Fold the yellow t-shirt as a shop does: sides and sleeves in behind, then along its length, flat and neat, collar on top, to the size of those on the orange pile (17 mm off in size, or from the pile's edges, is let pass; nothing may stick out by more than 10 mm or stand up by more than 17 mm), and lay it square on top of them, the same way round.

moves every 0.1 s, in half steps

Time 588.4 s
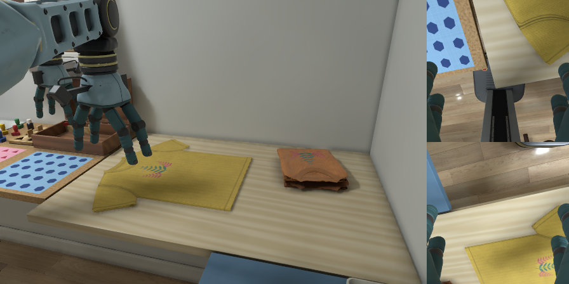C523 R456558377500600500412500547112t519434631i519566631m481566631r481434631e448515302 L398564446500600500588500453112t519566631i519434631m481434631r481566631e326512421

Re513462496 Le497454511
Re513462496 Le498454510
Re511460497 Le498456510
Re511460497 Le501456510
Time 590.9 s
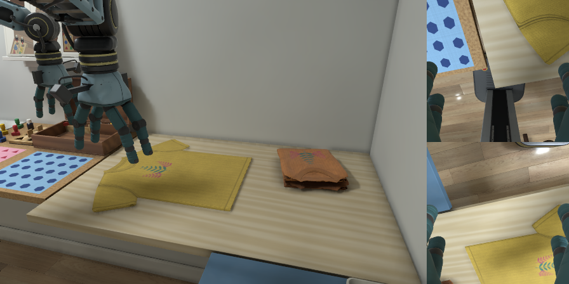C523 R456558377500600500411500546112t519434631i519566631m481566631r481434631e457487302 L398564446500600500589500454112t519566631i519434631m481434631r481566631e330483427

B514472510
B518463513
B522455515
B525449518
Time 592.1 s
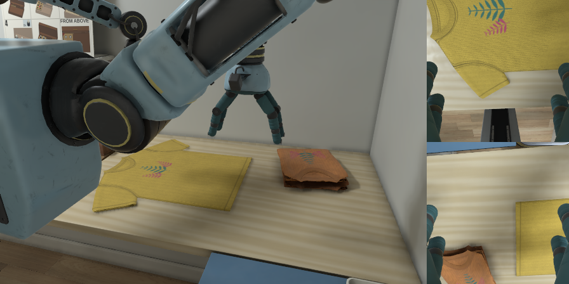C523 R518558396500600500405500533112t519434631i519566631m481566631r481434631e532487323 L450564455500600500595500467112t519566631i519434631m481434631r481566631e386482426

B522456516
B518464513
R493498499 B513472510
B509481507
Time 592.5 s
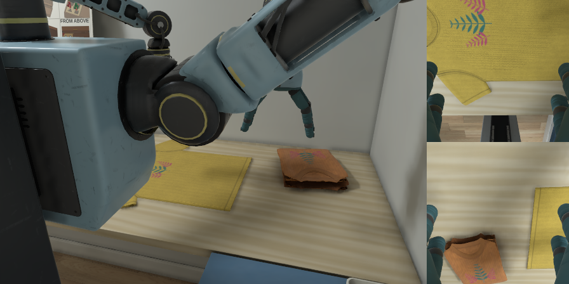C523 R536558403500600500404500528112t519434631i519566631m481566631r481434631e550487329 L465564460499600500596500472112t519566631i519434631m481434631r481566631e400482427

B505491503
hold
hold
hold
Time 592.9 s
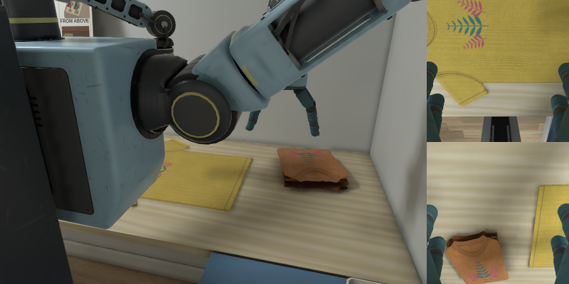C523 R538558404500600500404500528112t519434631i519566631m481566631r481434631e552487331 L467564460500600500596500472112t519566631i519434631m481434631r481566631e402482427

hold
hold
hold
hold
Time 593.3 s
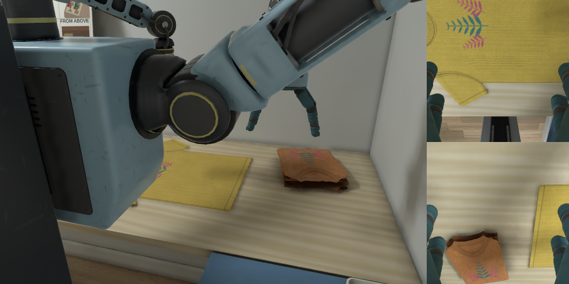C523 R538558404500600500404500528112t519434631i519566631m481566631r481434631e553487330 L467564460500600500596500472112t519566631i519434631m481434631r481566631e403483427

hold
hold
R503498500503500503500
R513498504507500507500
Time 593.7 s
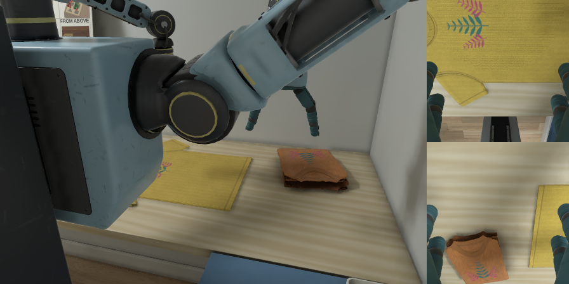C523 R538558404499600500404499528112t519434631i519566631m481566631r481434631e553487330 L467564460500600500596500472112t519566631i519434631m481434631r481566631e403482427

R524498513511500514500
R535502519518500521500e533560476
R544510527522496529500e543586475
R545524534528490534500e550612479
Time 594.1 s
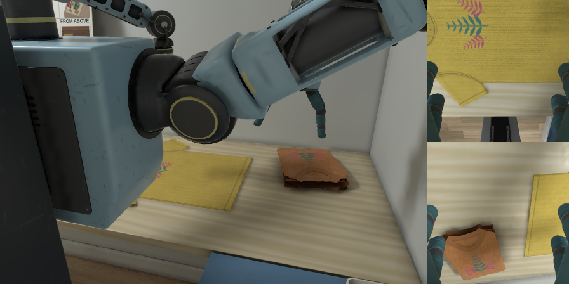C523 R543558407488599510405486526112t519434631i519566631m481566631r481434631e557496326 L467564460500600500596500472112t519566631i519434631m481434631r481566631e403482427

R539540546529482538500e551630498
R521558561531474540500e549640522
R496576579531462537500e546646553
R462588599531450531500e535644587
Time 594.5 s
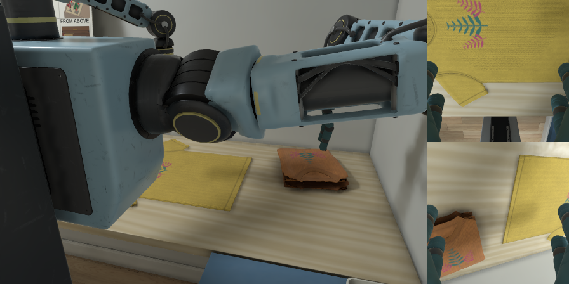C523 R548567417462590523409460508112t519434631i519566631m481566631r481434631e566519328 L467564460500600500596500472112t519566631i519434631m481434631r481566631e403482427

R428592612529438524500e521626625
R397588621527426513500e504598650
R376578622525416497500e487560672
R370566616524410482500e470520684
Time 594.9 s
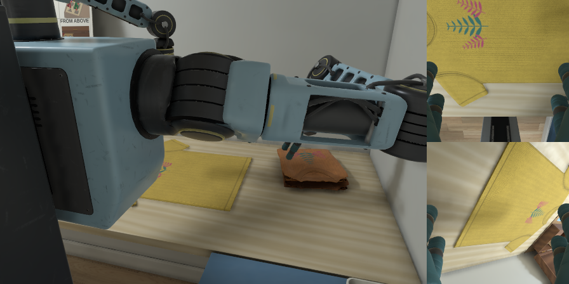C523 R536581435445581519418451471112t519434631i519566631m481566631r481434631e568538352 L467564460500600500596500472112t519566631i519434631m481434631r481566631e403482427

R379552605522410468500e453486681
R401538594520412455500e439458666
R431522581520418446500e431432646
R463504573519426442500e425420621 Le501504504
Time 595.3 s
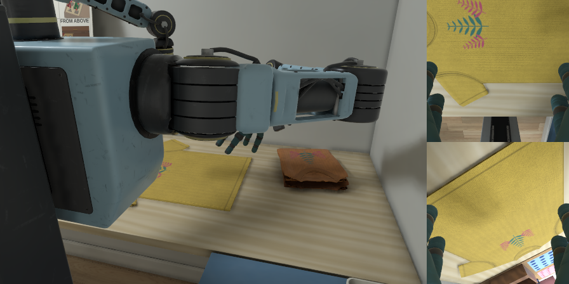C523 R516591455459591499443473423112t519434631i519566631m481566631r481434631e559534381 L467564460500600500596500472112t519566631i519434631m481434631r481566631e403482427

R489490566516438442500e426418595
R508478559515448446500e430426574
R516472548513460453500e442436552
R517472534510472465500e457452534
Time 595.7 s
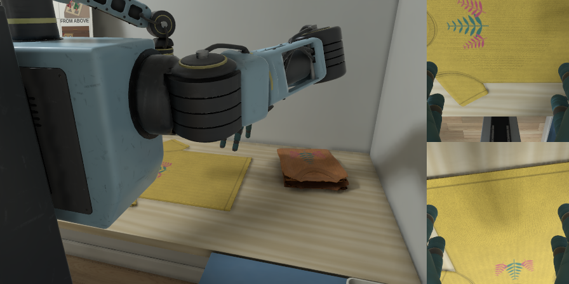C523 R517589465490599498467494406112t519434631i519566631m481566631r481434631e548521395 L467564460500600500596500472112t519566631i519434631m481434631r481566631e403482427

R511480520506484477500e473472518
Re483488514
hold
hold
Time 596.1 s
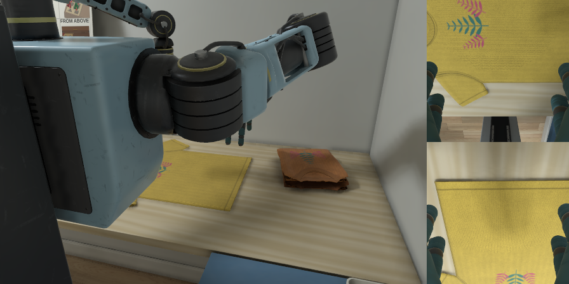C523 R519587468500600500474499404112t519434631i519566631m481566631r481434631e545517397 L467564460500600500596500472112t519566631i519434631m481434631r481566631e403482427

hold
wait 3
R496498496
hold
hold
